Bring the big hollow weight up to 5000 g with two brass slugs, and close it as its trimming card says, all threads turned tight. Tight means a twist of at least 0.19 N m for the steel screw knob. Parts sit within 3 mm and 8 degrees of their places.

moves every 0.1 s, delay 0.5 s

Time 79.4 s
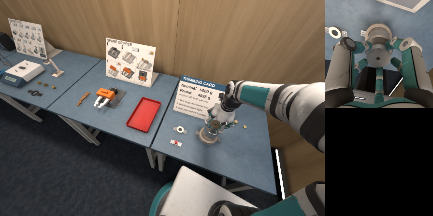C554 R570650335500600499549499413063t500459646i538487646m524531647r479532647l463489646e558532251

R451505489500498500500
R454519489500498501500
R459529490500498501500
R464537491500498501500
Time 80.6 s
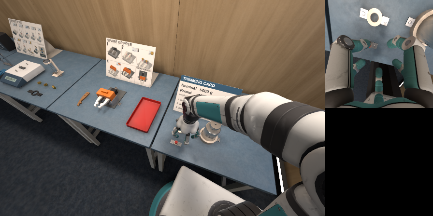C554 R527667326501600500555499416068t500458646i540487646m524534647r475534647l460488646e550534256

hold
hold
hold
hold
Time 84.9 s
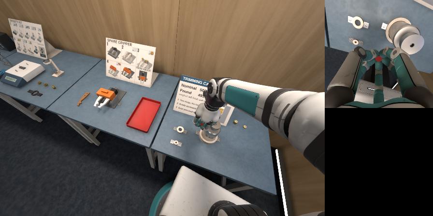C554 R554641333499600500556501417013t500486646i513496646m508512647r491512646l486495646e556531242

hold
R501499499500500499500i486505492m490485489
hold
hold
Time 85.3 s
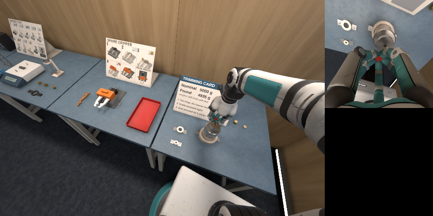C554 R569636336499600500556500417013t500486646i513496646m508512647r491512646l486495646e557531244

R500508499
R500516499
R501519499
R502518499
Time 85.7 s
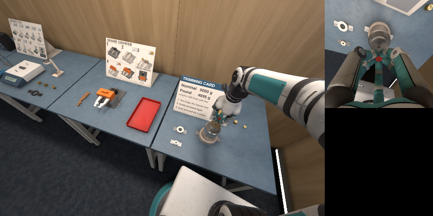C554 R570636336500600499556499417012t500486646i513496646m508511647r491512646l486495646e558531244

R501514499
R500510499
R500506499
R501503499
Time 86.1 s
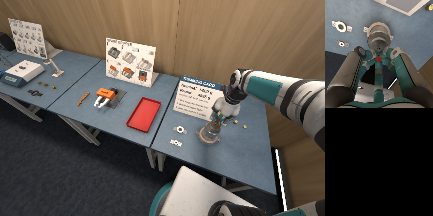C554 R570641336500600499556499417012t500486646i513496646m508511647r491512646l486495646e558532247

R501501499
hold
hold
Rt500506497i493503496m495492495r506493495l507503496
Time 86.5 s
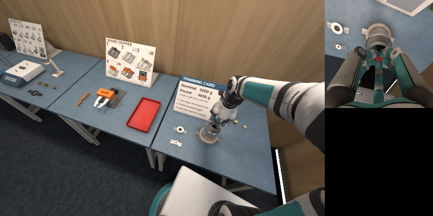C554 R570648336500600499556499417012t500486646i513496646m508511647r491512646l486495646e558532250

R500498499t500499500i499500500m500499500r500499500l501500500
Ri501500500m500501500r500501500l499500500
R501499499
Rt500500499i501500499m500500499r500501499l499500499
Rt500499499m501500499r499501499
Rt500495500i505498500m503504500r497504500l496499500
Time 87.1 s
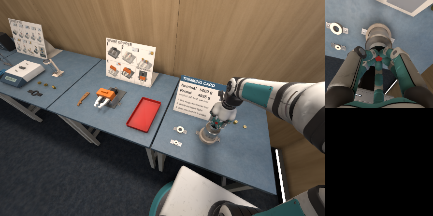C554 R571648336500600499556499417014t500485646i514495647m509512647r491512647l485495646e558532250

Rt500493500i506498500m505507499r496506500l494498500
R500497499t500495501m504505500r497504500
R500494499m502503500
R500491499
R501490499
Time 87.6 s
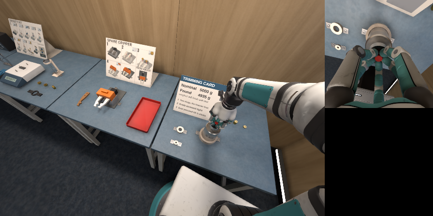C554 R571648336500600499556499417018t500483646i516495646m510513647r490514646l484495646e558532250

R501493499
hold
hold
hold
